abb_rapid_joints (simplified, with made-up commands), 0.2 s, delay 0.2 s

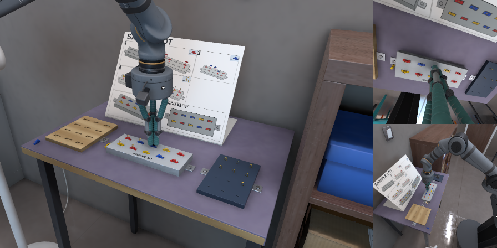R joints 11 -6 55 83 -13 49 -79, 649 -73 41, 0 0 -100, 87 -49 0, 2. Torso joints 773. Base. Camera 84 -426 441, 81 36 -46, 43 -90 4
MoveAbsJ [11.5,-6.0,54.9,83.2,-12.8,48.7,-78.6], v10, fine, tool0;
g_MoveTo 2.2;
Set_torso [772.6];
Set_base [0.0,0.0,0.0];

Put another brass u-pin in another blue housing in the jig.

MoveAbsJ [11.5,-6.0,55.1,83.2,-12.7,48.3,-78.4], v10, fine, tool0;
g_MoveTo 0.0;
